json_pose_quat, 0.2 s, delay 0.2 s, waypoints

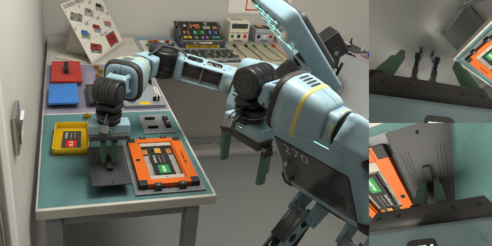R 572 -339 54, 0 0 -100, 93 -38 0, 15. L 431 34 192, 0 0 -100, 0 -100 0, 110. Base. Camera 1082 621 713, -56 -70 -44, -80 59 8
{"right": {"position": [0.572, -0.339, 0.054], "rotation": [0.001, -0.829, -0.559, -0.002], "gripper": 0.015}, "left": {"position": [0.431, 0.034, 0.192], "rotation": [0.000, 1.000, 0.000, 0.000], "gripper": 0.110}, "base": [0.000, 0.000, 0.000]}

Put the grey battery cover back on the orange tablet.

{"right": {"position": [0.483, -0.325, 0.075], "rotation": [0.000, -0.831, -0.557, 0.002], "gripper": 0.000}, "base": [-0.001, 0.000, 0.000]}
